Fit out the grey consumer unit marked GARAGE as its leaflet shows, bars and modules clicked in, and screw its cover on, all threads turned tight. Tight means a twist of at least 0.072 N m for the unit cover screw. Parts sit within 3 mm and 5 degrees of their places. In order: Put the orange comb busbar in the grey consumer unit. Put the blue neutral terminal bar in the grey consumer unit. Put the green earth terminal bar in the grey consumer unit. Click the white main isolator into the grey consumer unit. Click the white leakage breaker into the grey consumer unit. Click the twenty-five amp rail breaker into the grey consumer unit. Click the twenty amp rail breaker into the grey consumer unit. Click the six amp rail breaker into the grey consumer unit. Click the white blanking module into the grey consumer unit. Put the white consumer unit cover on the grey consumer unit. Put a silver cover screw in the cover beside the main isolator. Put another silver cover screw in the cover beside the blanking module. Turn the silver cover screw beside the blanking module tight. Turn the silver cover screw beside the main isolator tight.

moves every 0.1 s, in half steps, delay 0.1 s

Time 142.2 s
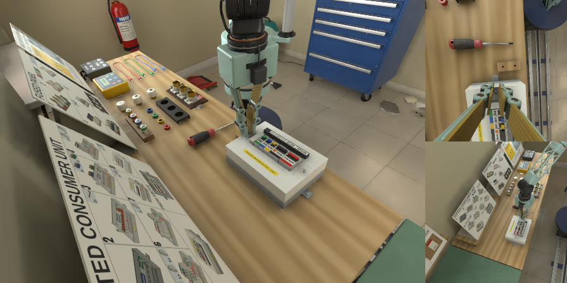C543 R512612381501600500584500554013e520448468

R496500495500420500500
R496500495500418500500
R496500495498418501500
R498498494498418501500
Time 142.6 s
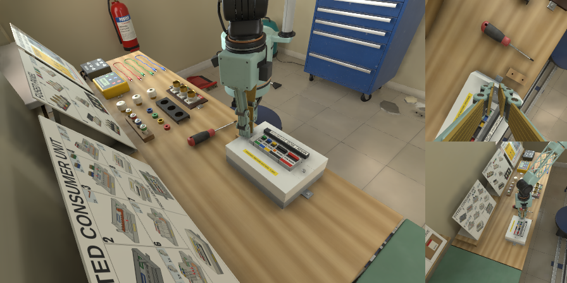C543 R511612380501600500538500593013e520448468

R499498493500418500500
R499500493500418500500
R501502494500418500500
R501500494500418500500
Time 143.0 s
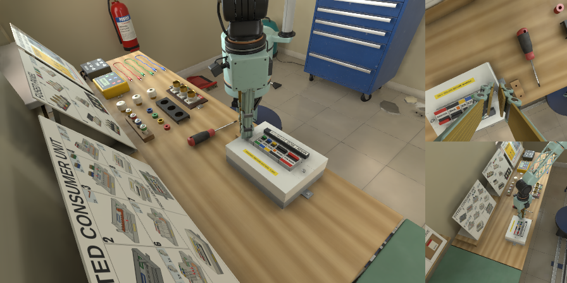C543 R511612379501600500485500599013e520449467

R502500493500422500494
R500500497498468501500
R500500503498532501500
R498500507500572500500
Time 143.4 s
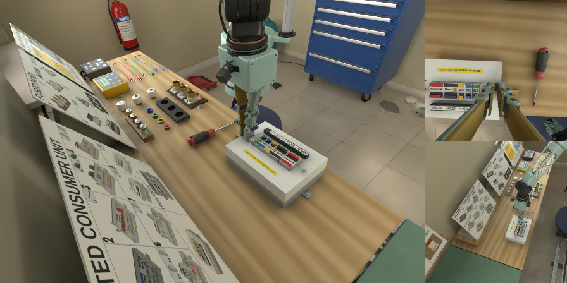C543 R512612378500600500451500587008e520450466

R499500508502584499500
R499500508502586499497
R499500508500584500500
R501500507501584502500
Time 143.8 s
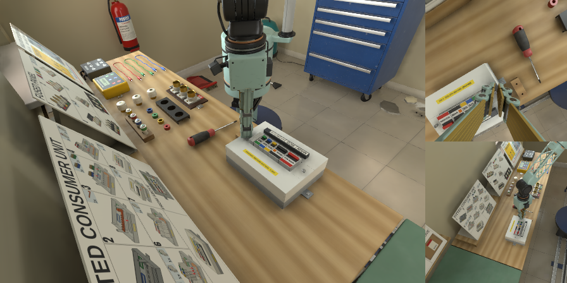C543 R511612379500600499517501598007e520448468

R503498507503582500500
R503500507502582499500
R505500506502580499500
R504498505502580499500
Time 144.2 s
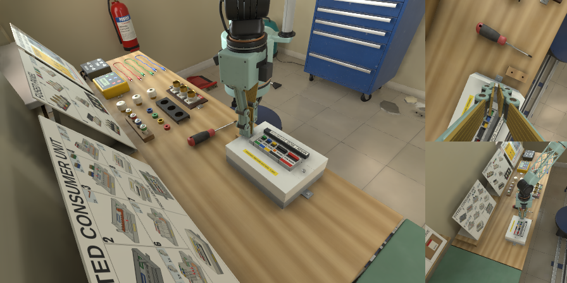C543 R512612380500600499571501570007e520448468

R504498505502582499500
R505498503502582499500
R505498503502582499500
R507498502500582500500
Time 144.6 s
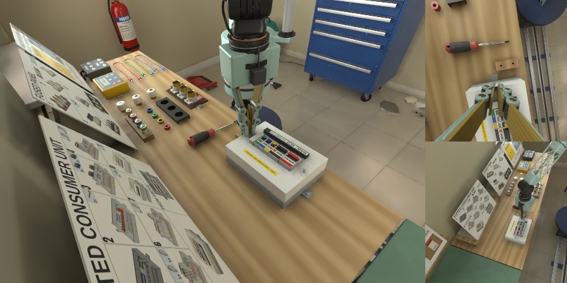C543 R513612381500600500599500517007e521448468

R506498501499580498500
R506498501500580497500
R504498499500582497500
R506498498502582499500
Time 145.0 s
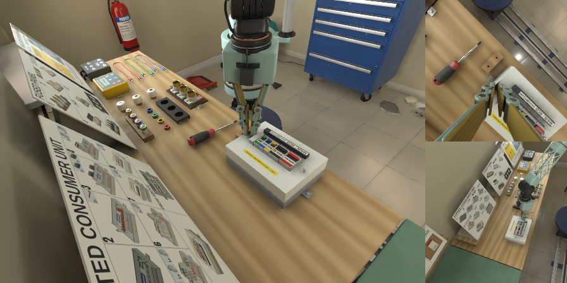C543 R514612381500600500593500464007e522448469

R506498498500582500500
R502498499500550500505
R497498503499488498500
R494500505499438498500
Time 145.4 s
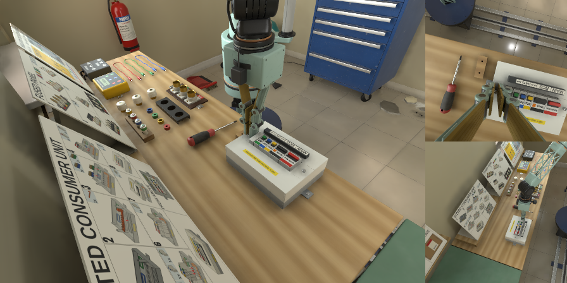C543 R515612381500600500573500432013e522448468

R495502504500418500500
R495502504500416500500
R494500502500416500500
R493500501500418500500
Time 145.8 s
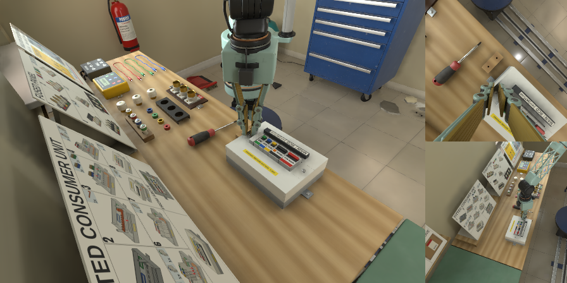C543 R514612381500600499598500479013e521447469

R494500499501418502500
R494500499501418502500
R496500498500420500500
R495500497500418500500
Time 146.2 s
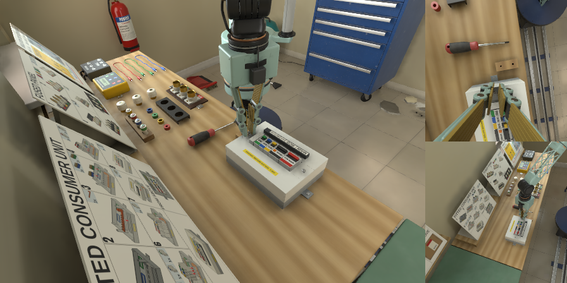C543 R513612381500600500592500539013e521448469

R493500495500418500500
R495500494500418500500
R496500495500420500500
R498500494500418500500
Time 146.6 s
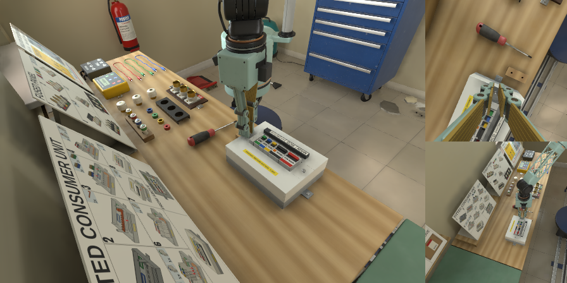C543 R512612380500600500553500585013e520448468

R498500494500418500500
R498500494500418500500
R499500496500418500500
R501500494498418501500
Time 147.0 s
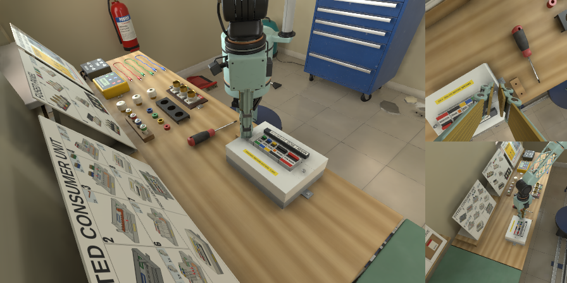C543 R511612379500600500487500599013e520449467

R502500493498420501500
R503498495500434500495
R502500499500492500500
R500500503500552500500
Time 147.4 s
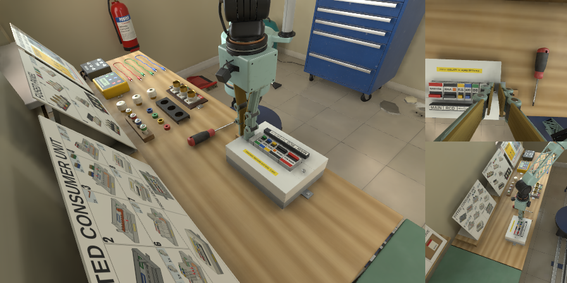C543 R512612378500600500450500587011e520450467

R498500507500580500500
R498500507500584500497
R499500508500584500500
R499500508502582499500
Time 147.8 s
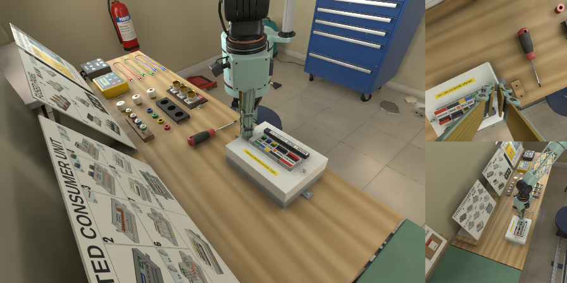C543 R511612379500600499508501600008e520449468

R501500507502582499500
R501498507503582500500
R503498507503582500500
R503498507502582499500
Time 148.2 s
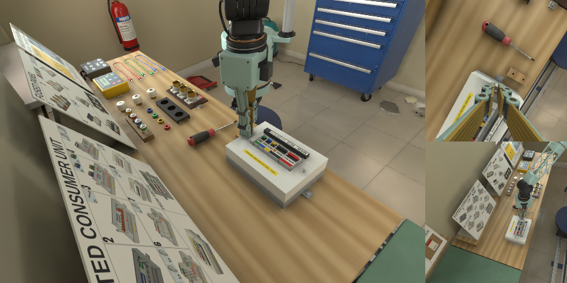C543 R512612380500600500564500577007e520448468

R505498506500582500500
R504498505502582499500
R505498503502582499500
R505498503502582499500
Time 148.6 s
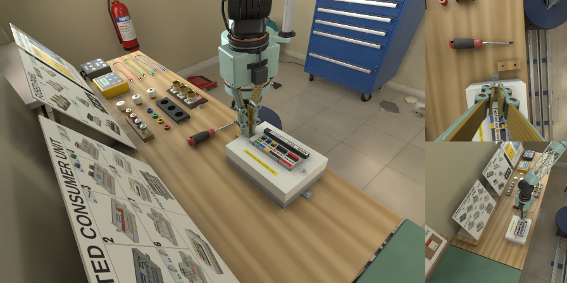C543 R513612381500600499594500533007e521448469

R507498502502582499500
R506498501502582499500
R506498501502582499500
R506498501500582500500
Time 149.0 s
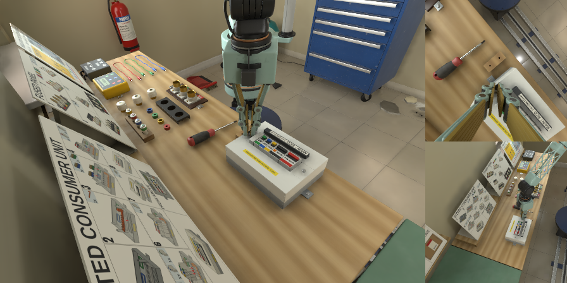C543 R514612381500600500594500465007e522448468

R504498499499580498500
R504498499499578498500
R503498500502554499500
R501498502502524499500
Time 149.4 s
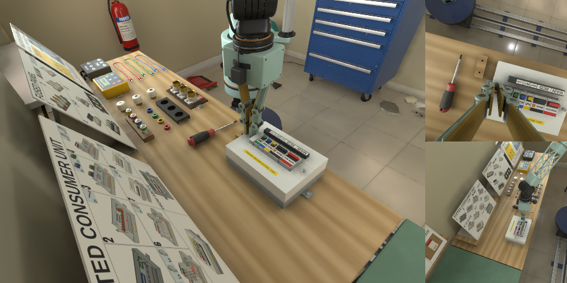C543 R515612380499600499566500425007e522448468

hold
hold
R498498504500464500505
R495500507500430500500
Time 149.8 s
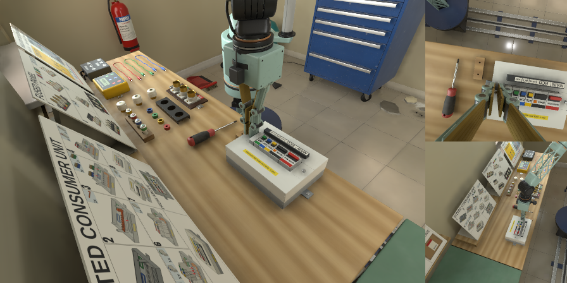C543 R515612380500600499569500427008e522448468

R495500507500416500500
R495502504501416502500
R494500502501418502500
R494500499500420500500
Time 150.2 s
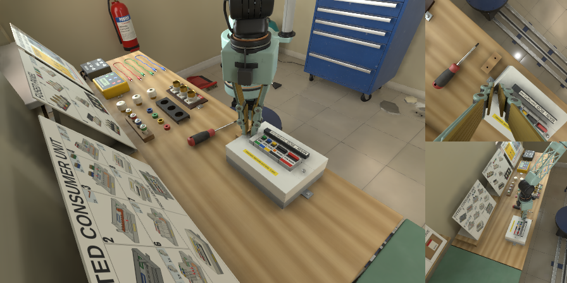C543 R514612381500600500598500480013e521448469

R494500499500418500500
R494500499500418500500
R493500498500418500500
R493500498500418500500
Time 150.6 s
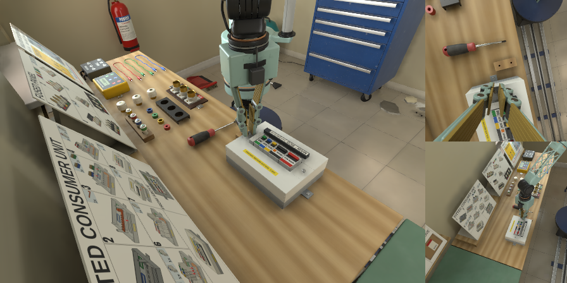C543 R513612381500600500591500541013e520448469

R495500497500418500500
R495500497500418500500
R495500494500418500500
R496500495500420500500
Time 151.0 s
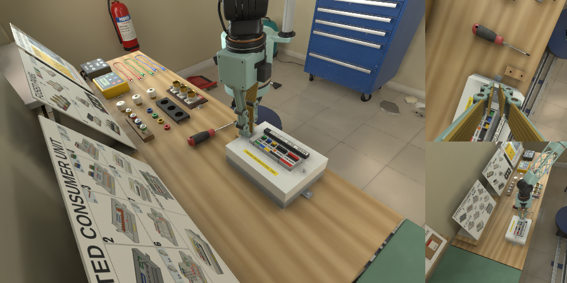C543 R511612380501600500551500586013e520448468

R498500494498420501500
R498500494498418501500
R501500494500418500500
R501500494500418500500
